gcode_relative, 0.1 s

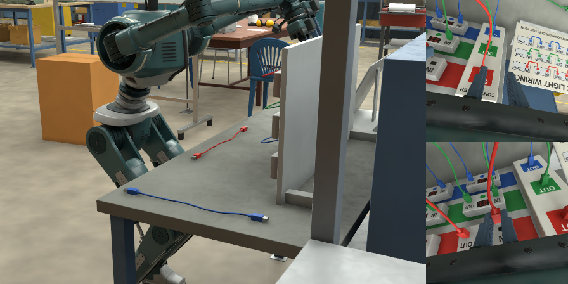R 609 29 299, 47 0 -88, 1 100 1, 15. L 573 187 348, 48 -1 -88, 0 100 -1, 34. Base. Camera 1133 -1694 555, -44 85 -29, 89 46 0

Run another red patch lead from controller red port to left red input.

T1 G91 G1 X0.0 Y0.0 Z0.0 A0.0 B0.0 C0.0 S0.0
